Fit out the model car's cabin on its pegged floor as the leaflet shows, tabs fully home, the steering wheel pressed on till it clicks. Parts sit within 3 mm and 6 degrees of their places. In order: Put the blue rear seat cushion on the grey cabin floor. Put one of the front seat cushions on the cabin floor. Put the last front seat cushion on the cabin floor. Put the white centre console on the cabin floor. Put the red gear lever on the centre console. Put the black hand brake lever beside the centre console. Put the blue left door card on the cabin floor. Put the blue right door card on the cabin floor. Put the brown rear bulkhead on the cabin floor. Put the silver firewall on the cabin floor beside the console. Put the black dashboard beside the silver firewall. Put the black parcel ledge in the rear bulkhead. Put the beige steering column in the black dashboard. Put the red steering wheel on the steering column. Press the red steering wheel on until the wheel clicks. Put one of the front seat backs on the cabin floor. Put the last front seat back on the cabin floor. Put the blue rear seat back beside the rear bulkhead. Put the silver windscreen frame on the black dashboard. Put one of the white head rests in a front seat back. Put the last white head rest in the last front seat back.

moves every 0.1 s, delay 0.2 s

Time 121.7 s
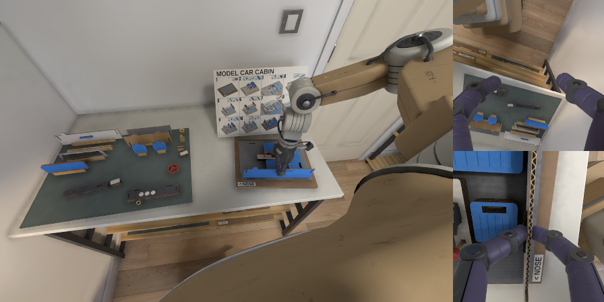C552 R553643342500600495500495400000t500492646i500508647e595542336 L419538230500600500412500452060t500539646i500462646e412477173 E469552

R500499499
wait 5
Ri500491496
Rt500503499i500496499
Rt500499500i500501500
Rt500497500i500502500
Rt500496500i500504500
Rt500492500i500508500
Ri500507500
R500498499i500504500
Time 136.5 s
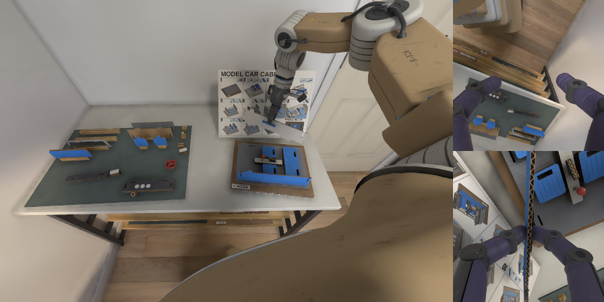C552 R550620383496600494449493415000t500492646i500508647e576532342 L420538230500600500412500452060t500539646i500462646e412477173 E469552

R506521491502475500500
R504527493501483500500
R502528495500491500500
R501524497
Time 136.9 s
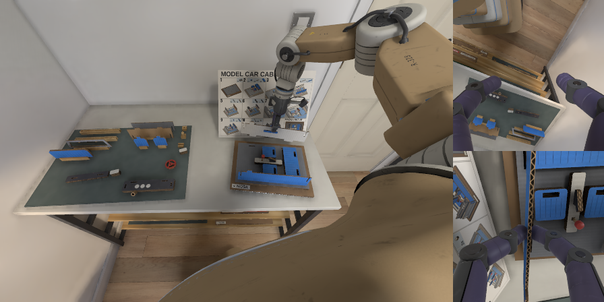C552 R553629380498600495483494402000t500492646i500508647e579534342 L419538230500600500412500452060t500539646i500462646e412477173 E469552

R500517499501500500500
R500511499
R500505499
hold
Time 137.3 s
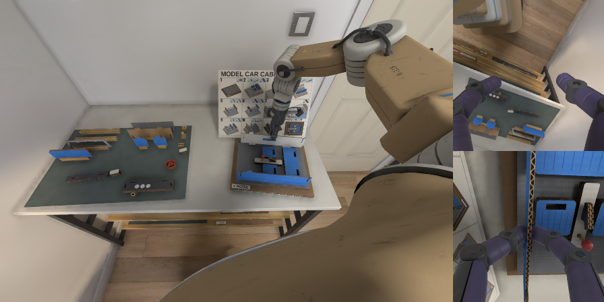C552 R553639380499600495488495401000t500492646i500508647e577541342 L419538230500600500412500452060t500539646i500462646e412477173 E469552

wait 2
R500499498
R500501498
R500502499
R499503499
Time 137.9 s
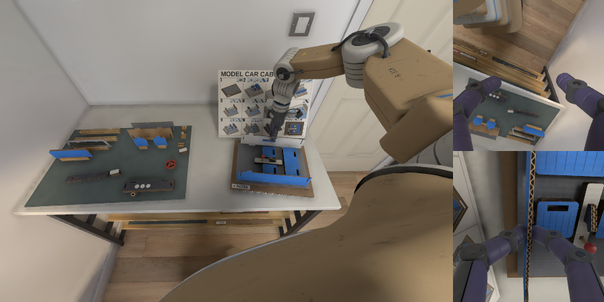C552 R553640380499600495488495401000t500492646i500508647e577542342 L419538230500600500412500452060t500539646i500462646e412477173 E469552

R500503499
R500498499
hold
hold
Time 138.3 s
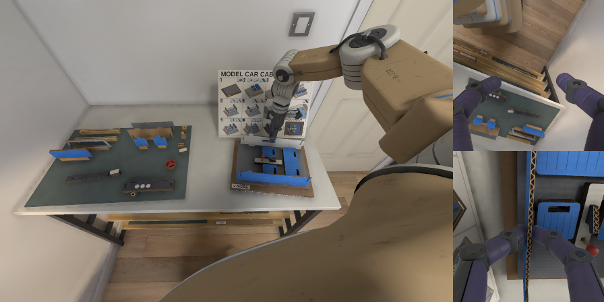C552 R553641380499600495488495401000t500492646i500508647e576543342 L419538230500600500412500452060t500539646i500462646e412477173 E469552

hold
hold
R500498498
hold
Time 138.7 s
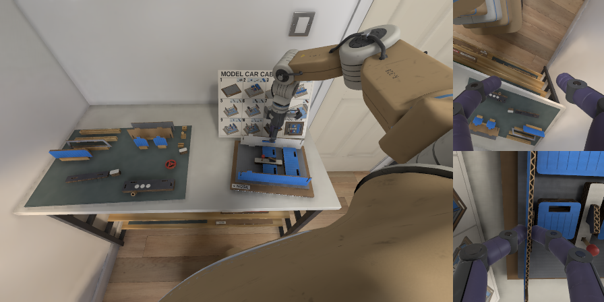C552 R553641380499600495488495401000t500492646i500508647e576542342 L419538230500600500412500452060t500539646i500462646e412477173 E469552

hold
hold
hold
R500500498
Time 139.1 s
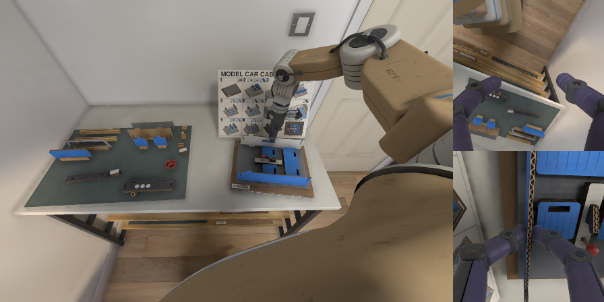C552 R553641380499600495488495401000t500492646i500508647e577542342 L419538230500600500412500452060t500539646i500462646e412477173 E469552

R500502498
R500503499
R500503499
R501503499
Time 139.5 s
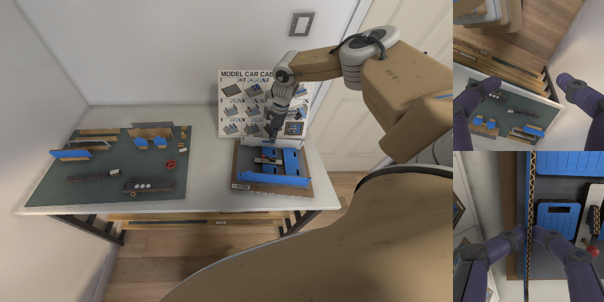C552 R553642380499600495488495401000t500492646i500508647e576543342 L419538230500600500412500452060t500539646i500462646e412477173 E469552

R500502499
R500502498
hold
hold
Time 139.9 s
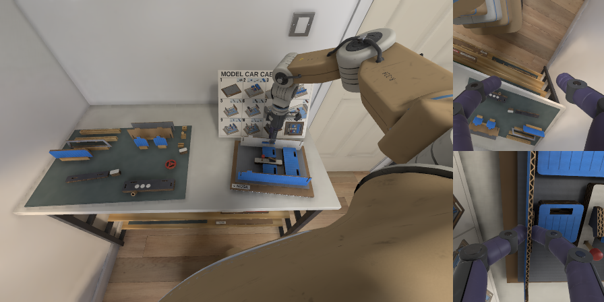C552 R553643380499600495488495401000t500492646i500508647e576544342 L419538230500600500412500452060t500539646i500462646e412477173 E469552

R500499499
hold
hold
hold
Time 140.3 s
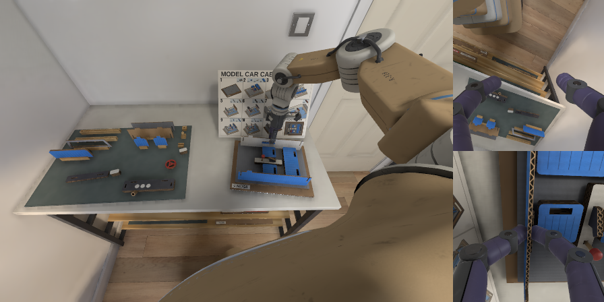C552 R553643380499600495488495401000t500492646i500508647e576544342 L419538230500600500412500452060t500539646i500462646e412477173 E469552

hold
R500498499
hold
hold
hold
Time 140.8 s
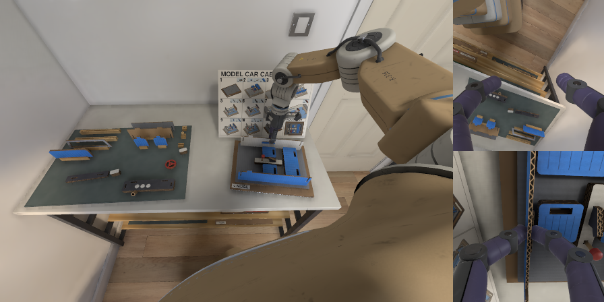C552 R553643380499600495488495401000t500492646i500508647e576544342 L419538230500600500412500452060t500539646i500462646e412477173 E469552

Rt500504498i500493497
Rt500501499i500498499
Rt500498500i500502500
Rt500497500i500504500
Rt500494500i500507500
Rt500492500i500508500
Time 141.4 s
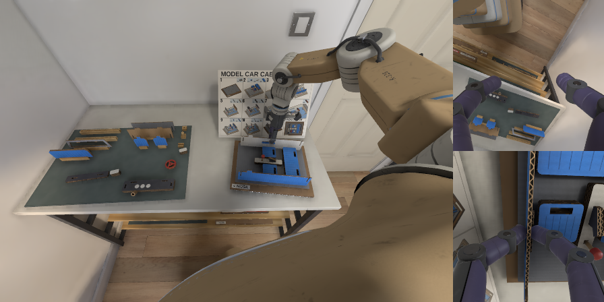C552 R553643380499600495488495401002t500490646i500509647e576544342 L419538230500600500412500452060t500539646i500462646e412477173 E469552

Rt500495500i500506500
Ri500503500
hold
hold
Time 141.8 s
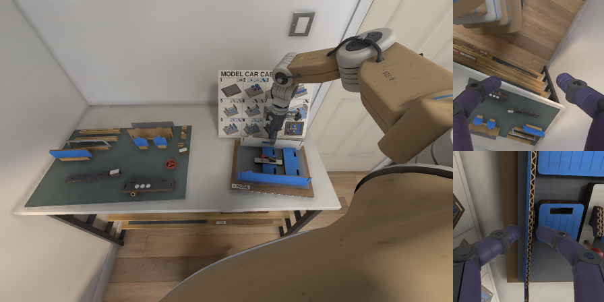C552 R553643380499600495488495401017t500483646i500517647e576544342 L419538230500600500412500452060t500539646i500462646e412477173 E469552

R500496498
R501486498
R501476498
R500468498
R499465499
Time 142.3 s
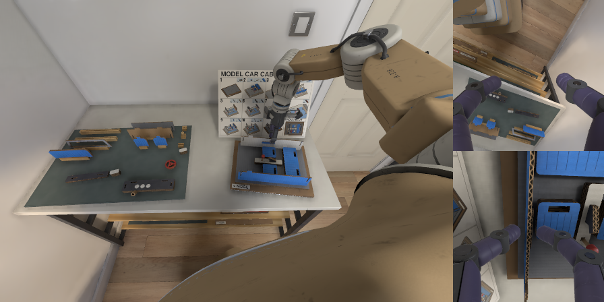C552 R553640380499600495488495401017t500483646i500517647e577542342 L419538230500600500412500452060t500539646i500462646e412477173 E469552

R500473499
R500483498
R500492498
hold
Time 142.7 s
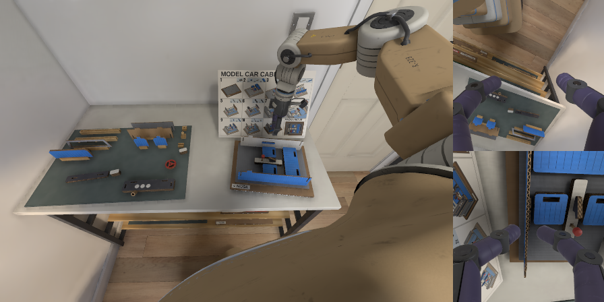C552 R553628380498600496488495401017t500483646i500517647e580535341 L419538230500600500412500452060t500539646i500462646e412477173 E469552

hold
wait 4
R500498498 B501500501
B505502507
B512506517
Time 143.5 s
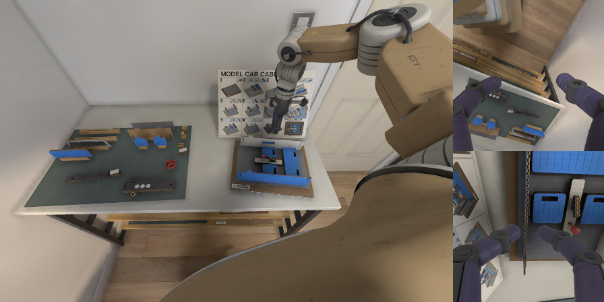C552 R553627380499600495488495401017t500483646i500517647e580534341 L419538230500600500412500452060t500539646i500462646e412477173 E469552

B520510527
B526513536
B531516544
B537519552
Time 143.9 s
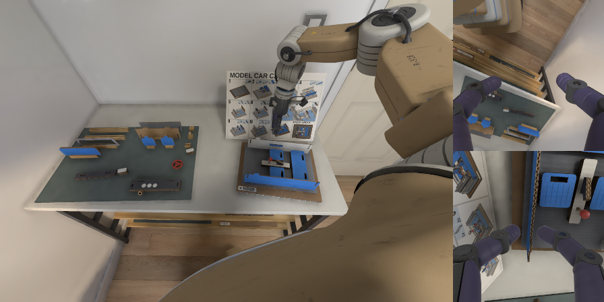C552 R552627380498600495488495401017t500483646i500517647e578534342 L419538230500600500412500452060t500539646i500462646e410477174 E469552

B540520556
B542521559
B542522560
B542522558
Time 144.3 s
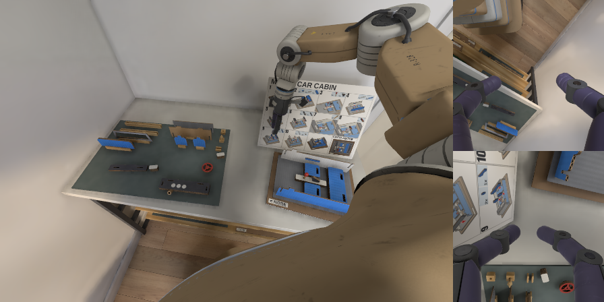C552 R553627380499600495488495401017t500483646i500517647e580534341 L419538230500600500412500452060t500539646i500462646e411477173 E469552

B540521556
B536518551
B532516544
B526513535
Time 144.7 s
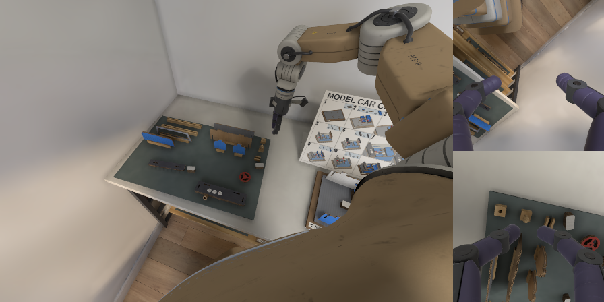C552 R553627379499600495488495401017t500483646i500517647e581534341 L419538230500600500412500452060t500539646i500462646e412477172 E469552

B519509526
B511505515
R502499498
hold
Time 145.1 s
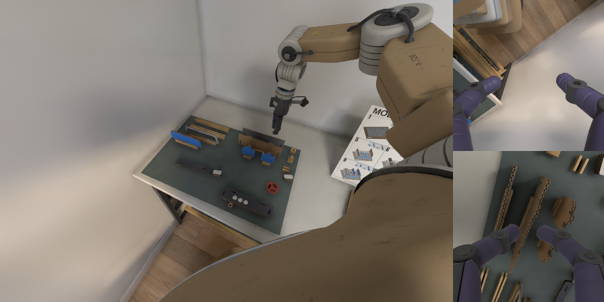C552 R554627379499600495488495401017t500483646i500517647e582534340 L420538229500600500412500452060t500539646i500462646e413477172 E469552

hold
hold
hold
hold
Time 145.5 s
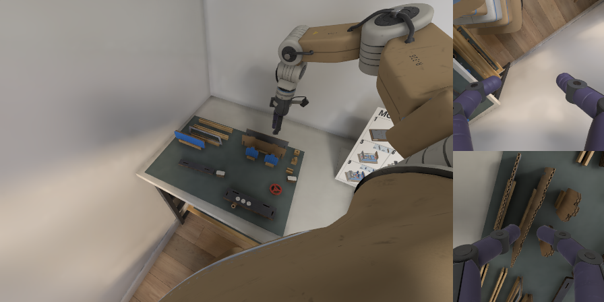C552 R553627379498600495488495401017t500483646i500517647e581534341 L420538230500600500412500452060t500539646i500462646e412477173 E469552

hold
hold
R494505498499509500500t500498500i500501500
R487514497499517500500
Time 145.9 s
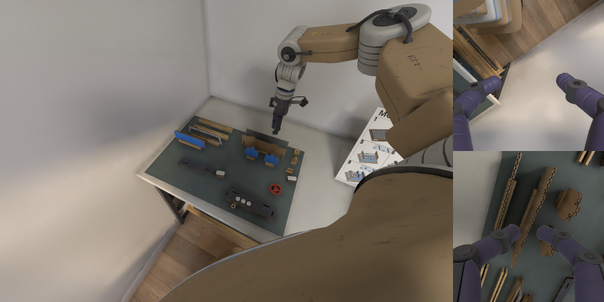C552 R553627379499600495488495401017t500483646i500517647e581534341 L419538230500600500412500452060t500539646i500462646e412477173 E469552

R483521497498521500500
R484524497498520500500
R490521497499513501500
R497513498500506501500
